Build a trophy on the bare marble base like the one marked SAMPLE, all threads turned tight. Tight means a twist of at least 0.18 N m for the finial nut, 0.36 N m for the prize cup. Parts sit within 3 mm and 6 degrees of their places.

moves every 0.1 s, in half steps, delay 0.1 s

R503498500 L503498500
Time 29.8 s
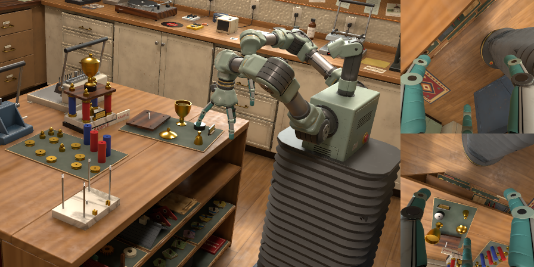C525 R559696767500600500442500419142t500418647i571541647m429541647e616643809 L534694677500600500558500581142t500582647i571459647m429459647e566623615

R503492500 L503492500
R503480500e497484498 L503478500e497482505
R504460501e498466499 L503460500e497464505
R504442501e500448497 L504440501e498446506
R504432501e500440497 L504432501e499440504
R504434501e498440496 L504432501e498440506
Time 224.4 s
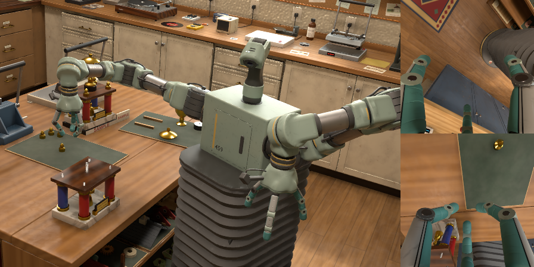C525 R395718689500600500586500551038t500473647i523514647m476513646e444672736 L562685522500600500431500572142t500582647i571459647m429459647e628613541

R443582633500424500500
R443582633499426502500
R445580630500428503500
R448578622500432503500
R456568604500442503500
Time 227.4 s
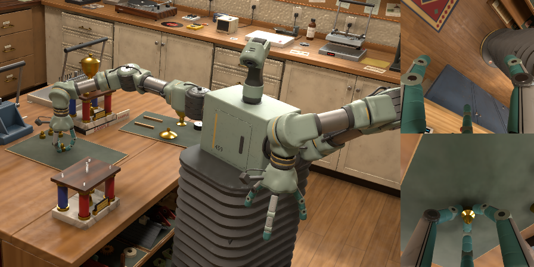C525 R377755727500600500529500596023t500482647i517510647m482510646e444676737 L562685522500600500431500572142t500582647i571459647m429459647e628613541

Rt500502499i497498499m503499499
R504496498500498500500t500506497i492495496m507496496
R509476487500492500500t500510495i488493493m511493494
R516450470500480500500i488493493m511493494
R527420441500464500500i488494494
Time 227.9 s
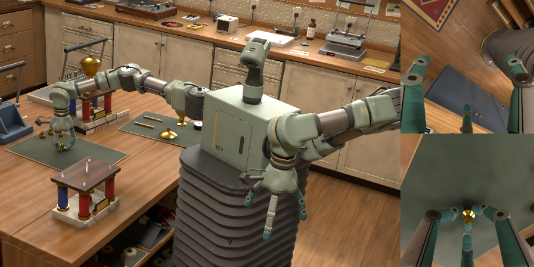C525 R378755727500600500528500596020t500484646i516509646m483510646e445676737 L561685522500600500431500572142t500582647i571459647m429459647e628613541

R539402413500446500500t500507497i491495496m509495496
R548396387500432500500t500506498i493497497m508496497
R554396374500422500500t500506497i492496496m508495496
R556398368500418500500t500507496i490495495m510494495
R558400365500416500500t500508496i489495495m511494495
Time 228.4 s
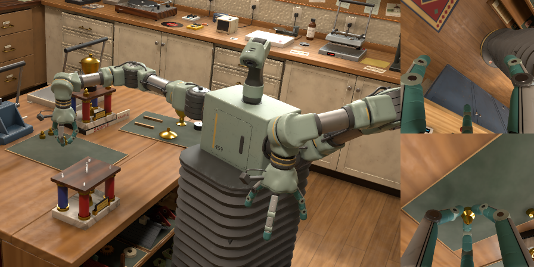C525 R384738710500600500494500600020t500484646i516509646m483510646e448674741 L562685522500600500431500572142t500582647i571459647m429459647e628613541

R558400362500414500500t500509496i489494494m511493494
R559400363500414500500
R561400362500414500500
R561404362501414498500i489495495
R561414357501412498500e446470420
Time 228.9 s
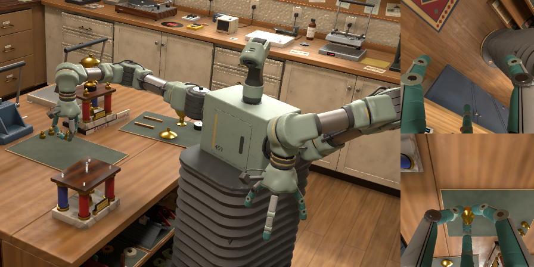C525 R395720684499600500441500581019t500484646i515508646m483509646e443672735 L561685522500600500431500572142t500582647i571459647m429459647e628613541

R563428351501408498500
R567448346500404500500
R569466343500402500500
R568482340500400500500
R570490339498398499500
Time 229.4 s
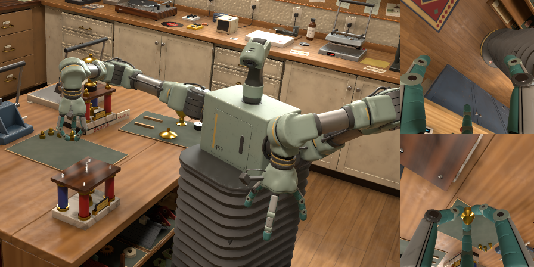C525 R406707655499600500405499532019t500484646i515509646m483509646e432666718 L561685522500600500431500572142t500582647i571459647m429459647e628613541

R570494339498398499500
R570498339498400499500
R568502340500402500500
R565510348500406500500
R557516371500418500500
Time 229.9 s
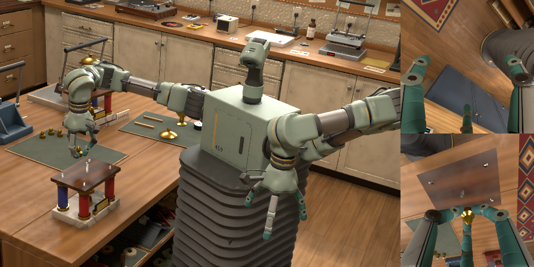C525 R419706624500600500406500465019t500484646i515509646m483509646e423661692 L562685522500600500431500572142t500582647i571459647m429459647e628613542

R545520397498436499500
R529516437498458499500
hold
R507502490
hold
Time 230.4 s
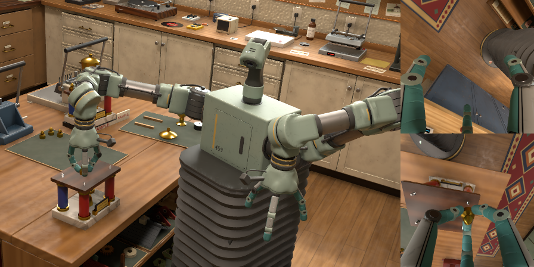C525 R427710604500600501428500430019t500484646i515509646m483509646e422660674 L562685521500600500431500572142t500582647i571459647m429459647e628613542

R502498501
hold
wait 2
R499498504
hold
R499498504
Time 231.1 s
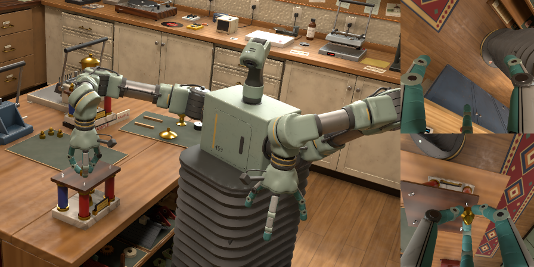C525 R427710604500600500429500429019t500484646i515509646m483509646e422660673 L562685522500600500431500572142t500582647i571459647m429459647e628613542

hold
hold
R502510504500506500500i489495495m512494494
R502520504500512500500
R502530504500516500500
R503534502500514500500
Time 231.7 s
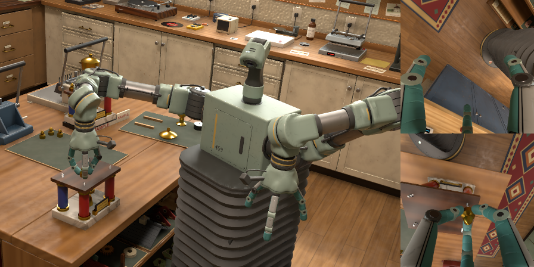C525 R427712604500600500427500432019t500484646i515509646m483510646e422661674 L562685522500600500431500572142t500582647i571459647m429459647e628613542

R503534502499510502500
R502530501499506502500
hold
R500510503500502500500
hold
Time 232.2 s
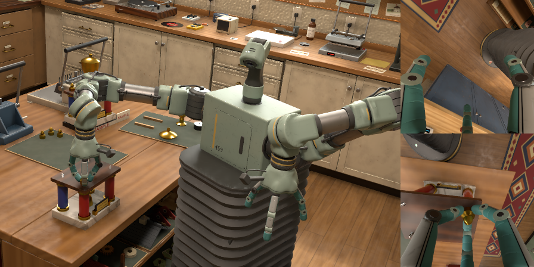C525 R427718604500600500423500436019t500484646i515509646m483510646e421665674 L562685522500600500431500572142t500582647i571459647m429459647e628613542

hold
hold
hold
R500500503t500507497i489497496m510493495
R502502501500508500500t500506497i490497496m509494495
R502502501500550500500t500505498i492498497m507495496
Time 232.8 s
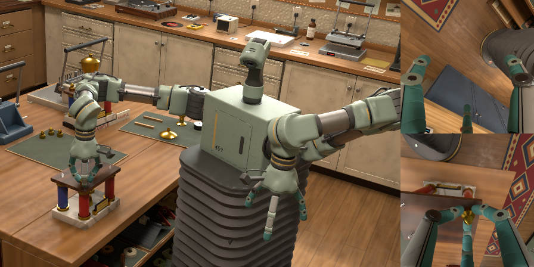C525 R427718604500600500423500437019t500484646i516509646m483510646e421666674 L562685522500600500431500572142t500582647i571459647m429459647e628613542

R500500500500598500500e499526492
R500500500500638500500
R498500499500658500500t500503499i494499498m506496497
R498500499500664500500t500504498i493498497m507495497
R497500500499668502500t500505498i492498497m508495497e501542488 Le495500497
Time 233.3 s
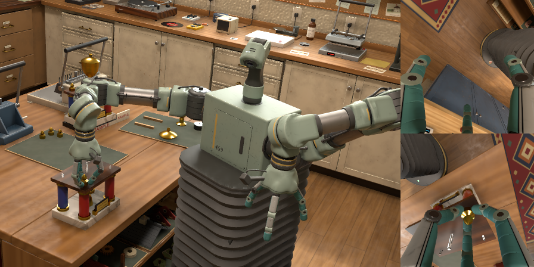C525 R427719604500600500400500502020t500484646i516509646m483510646e421670673 L562685521500600500431500572142t500582647i571459647m429459647e628613542

R497500500499668502500
R496500502500668500500m508495496
R496500502500668500500
R497500505500668500500e503542485
R497500505500664500500
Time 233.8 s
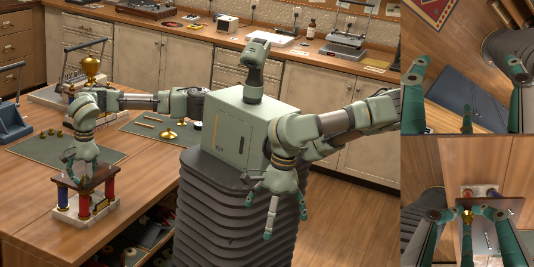C525 R426719603500600500457500590020t500484646i515509646m483510646e421677671 L562685521500600500431500572142t500582647i571459647m429459647e628614541

R497500505500660500500
R498500506500656500500e503526492
R498500506500654500500e502514494
R498500506500654500500e500504503
R500500507500652500500
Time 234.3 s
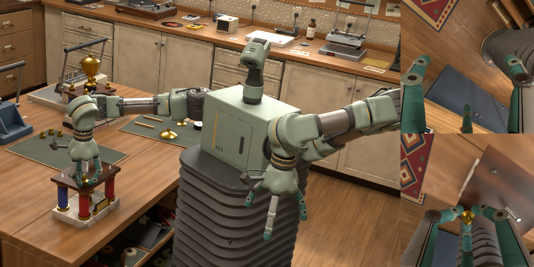C525 R426719604500600500557500582020t500484646i515509646m482510646e422683670 L562685521500600500431500572142t500582647i571459647m429459647e628614542

R501500506500652500500e500502500
R501500506500652500500
R501500506500654500500e500502500
R503500507500654500500e500500500
R504500505500654500500e500498500
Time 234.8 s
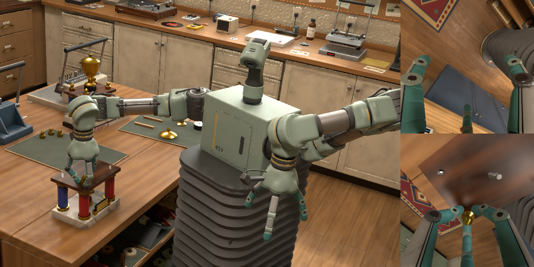C525 R426719604500600500600500495019t500484646i515509646m482510646e422684670 L562685522500600500431500572142t500582647i571459647m429459647e628614541

R504500505500654500500
R502500504500652500500e501504496
R503500502500652500500e501502496
R503500502500652500500i494499498e500496497
R503500502500654500500e501502496
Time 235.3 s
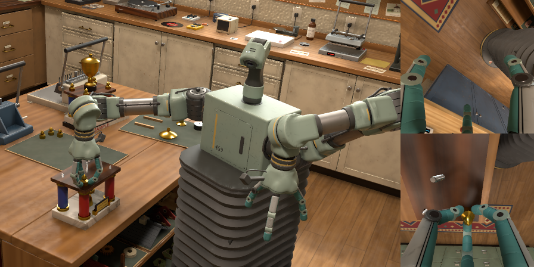C525 R426719605500600500548500413019t500484646i515509646m483510646e422684671 L562685522500600500431500572142t500582647i571459647m429459647e628614541

R503500502500654500500
R502498501500610500500t500502499i496499499m504496498e500496497
R500496503500520500500t500500499i499500500m500499500e496464509
R498492503500432500500t500498500i501501500m499500500e494438515
R498492503500372500500t500497500i502501500m498501500e495436518
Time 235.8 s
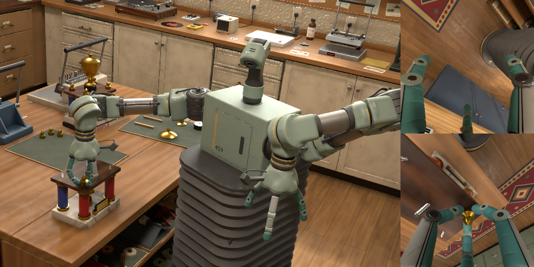C525 R427719605500600500483500402021t500484646i516510647m482511646e422683671 L562685521500600500431500572142t500582647i571459647m429459647e628614541

R499494502498346499500t500496500i503501499m497502500
R499496502498336499500t500496500i503501499m496502500
R500496500500334500500m497502500
R500496500500332500500t500497500m499501500
R501498498500332500500t500497500m501499500
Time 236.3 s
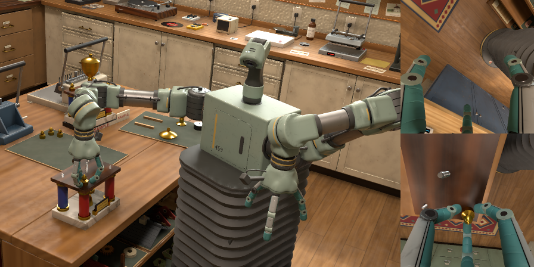C525 R426718605500600500574500433031t500478646i520512646m478513646e421673674 L562685522500600500431500572142t500582647i571459647m429459647e628614541

R500498500500332500500i501501501
R502498501500332500500m501499501
R502496501500332500500
R502496501500332500500
R502496501500332500500
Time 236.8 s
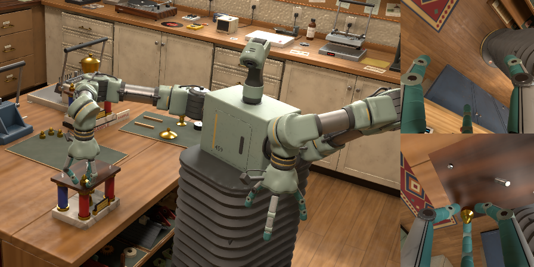C525 R426718604500600500593500537033t500476646i521513647m479512647e421666674 L562685522500600500431500572142t500582647i571459647m429459647e628614542

R502498501500332500500
R502498501500332500500
R500498503500332500500
R500498503500332500500
R500498503500332500500
